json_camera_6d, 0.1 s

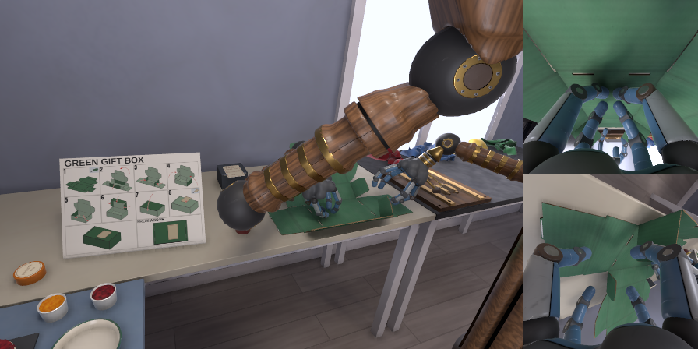R 507 74 1187, -64 66 39, -76 -62 -20, 100, tips 0 -60 179, 61 0 179, 0 60 179, -60 0 179. L 255 137 1132, 41 75 53, -83 6 56, 21, tips 0 19 178, 19 2 178, 0 -21 179, -21 0 179. Base. Camera 632, 4 -90 -44
{"right": {"position": [0.507, 0.074, 1.187], "rotation": [-0.110, 0.427, -0.897, -0.759, -0.619, -0.202], "gripper": 0.100, "thumb": [0.000, -0.060, 0.179], "index": [0.061, 0.000, 0.179], "middle": [0.000, 0.060, 0.179], "ring": [-0.060, 0.000, 0.179]}, "left": {"position": [0.255, 0.137, 1.132], "rotation": [-0.388, 0.663, -0.640, -0.826, 0.058, 0.561], "gripper": 0.021, "thumb": [0.000, 0.019, 0.178], "index": [0.019, 0.002, 0.178], "middle": [0.000, -0.021, 0.179], "ring": [-0.021, 0.000, 0.179]}, "base": [0.000, 0.000, 0.000]}

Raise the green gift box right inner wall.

{"right": {"position": [0.534, 0.064, 1.198], "rotation": [0.034, 0.435, -0.900, -0.744, -0.590, -0.313], "gripper": 0.100, "thumb": [0.000, -0.060, 0.179], "index": [0.060, 0.000, 0.179], "middle": [0.000, 0.060, 0.179], "ring": [-0.060, 0.000, 0.179]}, "left": {"position": [0.255, 0.149, 1.138], "rotation": [-0.386, 0.662, -0.642, -0.826, 0.062, 0.561], "gripper": 0.045, "thumb": [0.000, 0.043, 0.186], "index": [0.045, 0.000, 0.188], "middle": [0.000, -0.021, 0.180], "ring": [-0.021, 0.000, 0.178]}, "base": [0.000, 0.000, 0.000]}
